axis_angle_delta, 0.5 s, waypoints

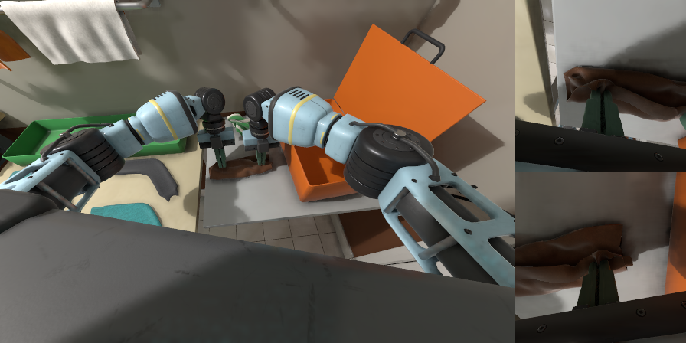R 536 55 815, -17 -5 -98, 32 -95 0, 2. L 504 190 815, -41 -14 -90, 30 -95 1, 2. Base. Head 9 57. Camera 178 11 1308, 53 9 -84, 16 -99 0

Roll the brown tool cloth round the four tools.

right position: 1.4 0.4 0.9; rotation: 0.28 -0.96 0.02 4.8; gripper: 0.1
left position: 1.0 0.4 0.9; rotation: 0.56 -0.79 0.26 1.2; gripper: 0.0
base: 0.0 0.0 0.0
head: -0.1 0.0
